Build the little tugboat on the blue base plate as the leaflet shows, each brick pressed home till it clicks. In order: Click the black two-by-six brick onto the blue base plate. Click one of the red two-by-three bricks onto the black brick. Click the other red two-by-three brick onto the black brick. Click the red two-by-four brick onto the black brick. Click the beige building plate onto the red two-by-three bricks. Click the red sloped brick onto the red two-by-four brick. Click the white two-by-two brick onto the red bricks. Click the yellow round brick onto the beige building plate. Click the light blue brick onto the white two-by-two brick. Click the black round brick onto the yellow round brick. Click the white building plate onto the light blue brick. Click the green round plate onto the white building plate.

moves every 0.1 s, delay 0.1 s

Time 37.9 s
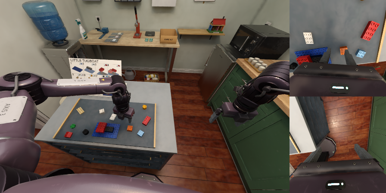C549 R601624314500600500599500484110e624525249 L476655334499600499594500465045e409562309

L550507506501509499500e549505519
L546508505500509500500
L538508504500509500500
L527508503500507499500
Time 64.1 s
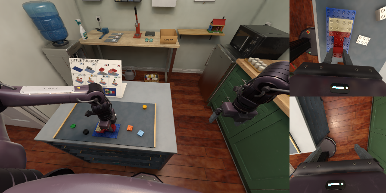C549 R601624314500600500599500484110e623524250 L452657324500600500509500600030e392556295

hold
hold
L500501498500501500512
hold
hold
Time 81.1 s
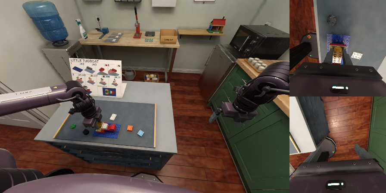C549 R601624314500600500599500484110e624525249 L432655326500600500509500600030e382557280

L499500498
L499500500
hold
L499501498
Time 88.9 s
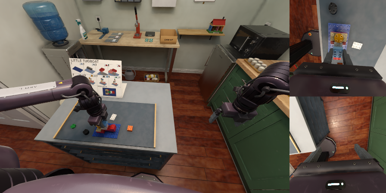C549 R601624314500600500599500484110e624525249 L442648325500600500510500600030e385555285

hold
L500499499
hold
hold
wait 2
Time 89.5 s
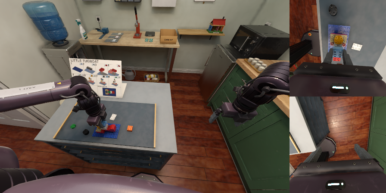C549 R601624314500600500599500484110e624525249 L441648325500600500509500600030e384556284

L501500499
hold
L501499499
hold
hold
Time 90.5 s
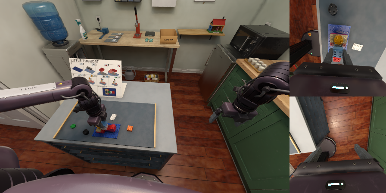C549 R601624314500600500599500484110e624525249 L441649325500600500510500600030e385555285

L498503499
L497503499
L498501498
hold
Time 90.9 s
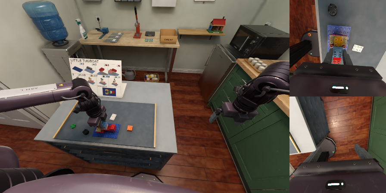C549 R601624314500600500599500484110e624525249 L440651325500600500510500600030e385555285

L500500500
L500500501
L500500500
L500500497
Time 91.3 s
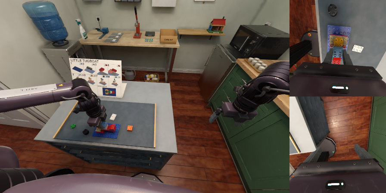C549 R601624314500600500599500484110e624525249 L440651325500600500509500600030e385555285

L500500498
L500501500
L500503500
L501505500
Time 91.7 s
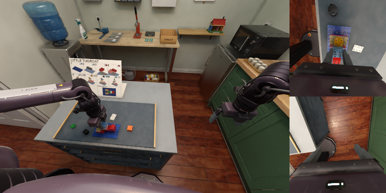C549 R601624314500600500599500484110e624525249 L440651325500600500510500600030e385555285

L500507500
L500509500
L500508500
hold
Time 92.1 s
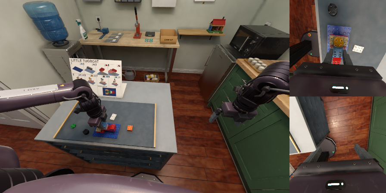C549 R601624315500600500599500484110e623525250 L440652325500600500510500600030e385556286

L500505499
L500502499
hold
hold
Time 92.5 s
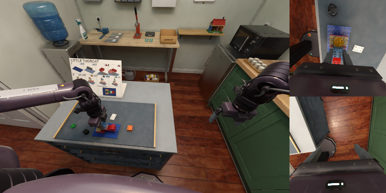C549 R601624315500600500599500484110e623525250 L440652325500600500510500600030e385556285

hold
hold
L500501499500500500512
hold
hold
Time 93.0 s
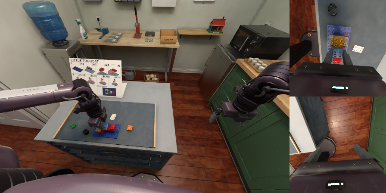C549 R601624314500600500599500484110e624525249 L440652325500600500509500600030e385556285

hold
L500499499
L500493499
L499485499501498500503
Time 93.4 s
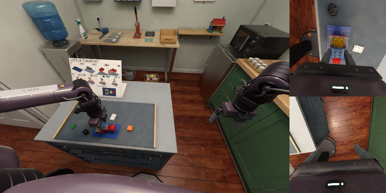C549 R601624314500600500599500484110e624525249 L440653325500600500510500600042e385556285

L491481498500490500500
L480483496500481500500
L468493494500472500500
L460504494500465500500
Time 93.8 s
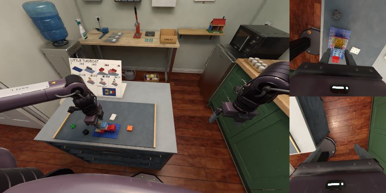C549 R601624314500600500599500484110e623525249 L436646324500600500494500600045e381555279

L458513494500463500500
L460519494500463500500
L466522494500464500500
L472523495500465501500
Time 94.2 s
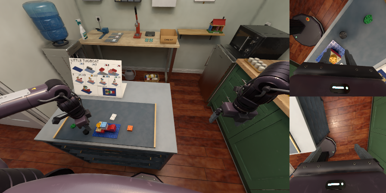C549 R601624314500600500599500484110e624525249 L420649322500600500448500586045e377558266

L481521497500469501500
L489517498500477500500
L495510499501488500500
L499504498501496500500
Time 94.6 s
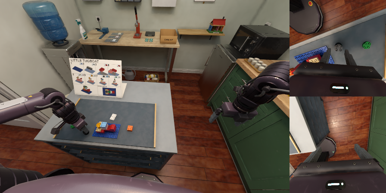C549 R601624314500600500599500484110e624525249 L409660321500600499412500547045e376559263

L501501498
hold
hold
hold
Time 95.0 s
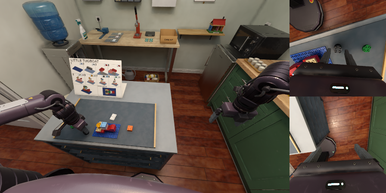C549 R601624314500600500599500484110e624525249 L408662320500600500410500543045e376559263

L500509499
L501517499
L500515499
L500509499500500500460
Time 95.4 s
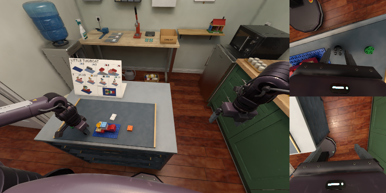C549 R601624314500600500599500484110e624525249 L409666320500600500410500544045e376560265

L501504499500500500460
L500500499500500500460
L500499499
hold
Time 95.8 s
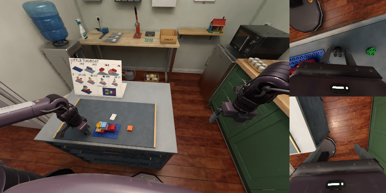C549 R601624314500600500599500484110e624525249 L409668320500600500410500544041e376560266

L500499499500500500466
L500498499500501500500
L500492499500509500500
L502483499500520500500
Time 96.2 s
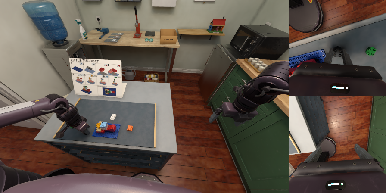C549 R601624314500600500599500484110e624525249 L409668320500600500410500544030e376560266

L506473500501529500500
L511467501500534500500
L521464504500537500500
L531465505500537500500
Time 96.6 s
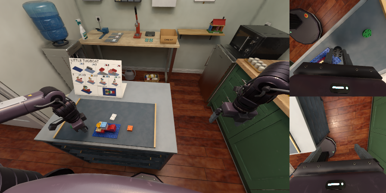C549 R601624314500600500599500484110e624525249 L412655321500600500441500581030e376559263

Re499500502 L535471506500537501500e508491525
L535480507500536500500
L530489506500531500500
L522498502499523500500
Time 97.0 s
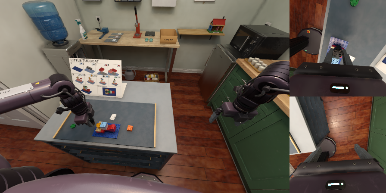C549 R601624314500600500599500484110e624525249 L427644325500600500493500600030e378556272

L513500501500513500500
L505501500
hold
hold
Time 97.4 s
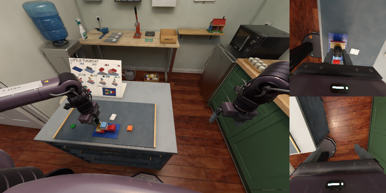C549 R601624314500600500599500484110e624525249 L432644325500600500510500599030e381555277

hold
hold
L501505499
L501510499
L500510499
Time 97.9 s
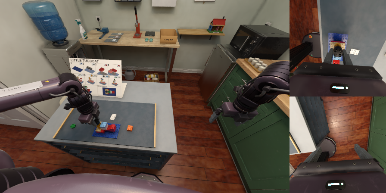C549 R601624314500600500599500484110e624525249 L432645325500600500510500600030e381555278

L500508499
L502505499
L503503498
L502501499
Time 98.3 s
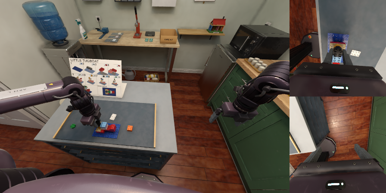C549 R601624314500600500599500484110e624525249 L433649325500600500510500600030e381556279

L501500500
L500500498
L500500497
L499500498
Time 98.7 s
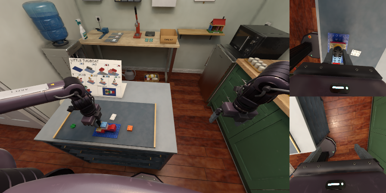C549 R601624314500600500599500484110e624525249 L433650326500600500510500600030e382556279

L499500501
L499500500
L500500498
L500502497
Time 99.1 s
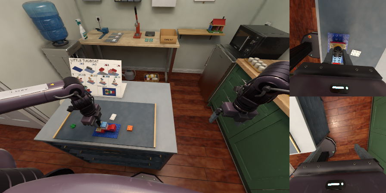C549 R601624314500600500599500484110e624525249 L433650326500600500510500600030e382556279

L499505498
L499507498
L499508498
L499508498
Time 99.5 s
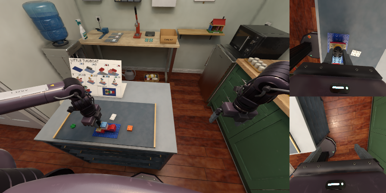C549 R601624314500600500599500484110e623525249 L433651326500600501510499600030e381556279

hold
L499505498
L499502498
L499501498
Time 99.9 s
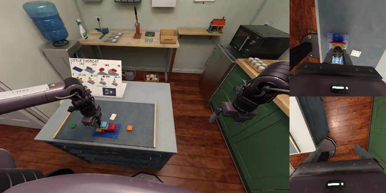C549 R601624314500600500599500484110e623525250 L433651326500600500510500600030e381556280

hold
hold
L499501498500500500513
hold
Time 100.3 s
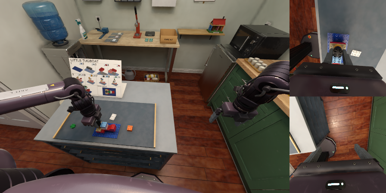C549 R601624314500600500599500484110e624525249 L433650326500600500510500600030e381556279

hold
hold
hold
hold
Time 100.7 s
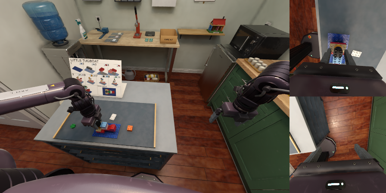C549 R601624314500600500599500484110e624525249 L433651325500600500510500600043e382556279

L500498499
L500493499
L501486500500499500503
L502478502500491500500
L504473506500482500500
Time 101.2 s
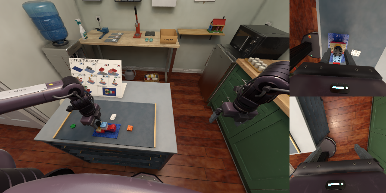C549 R601624314500600500599500484110e624525249 L433648325500600500509500600043e381556279

L510481518500474500500
L517493529500468500500e520488532
L519508532499466500500e526488537
L518519532500465500500e526496534
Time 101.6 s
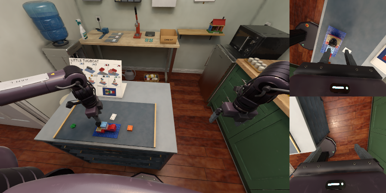C549 R601624314500600500599500484110e624525250 L437640334500600500472500596046e386552286

L516527526501465500500
L513530521501465500500
L509532516501465500500
L507531512501466500500
